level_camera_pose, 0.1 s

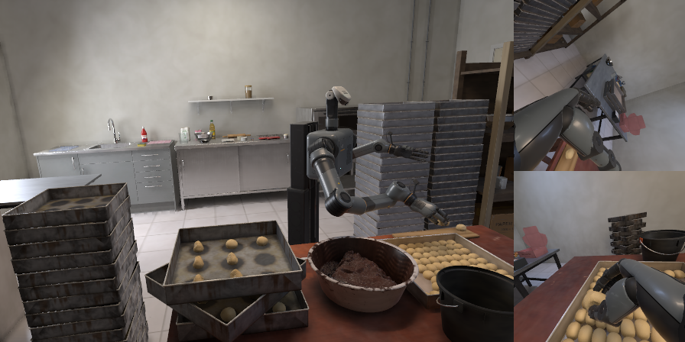R 798 557 1281, 73 69 1, 10 -9 -99, 23, tips 17 25 124, 25 65 125, 6 65 124, -13 41 66. L 908 337 1727, 43 -2 -90, -84 -37 -40, 96, tips 17 13 122, 29 -106 123, 6 -107 125, -18 -107 121. Base. Camera 722, -1 23 97, 100 4 0
R699639570573569501510491401023t500500500i500500500m500500500r500500500 L727584682543498410416463460096t500500500i500500500m500500500r500500500 B500500500

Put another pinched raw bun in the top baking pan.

R690635562574567498505491401020t500502500i500499500m500498499
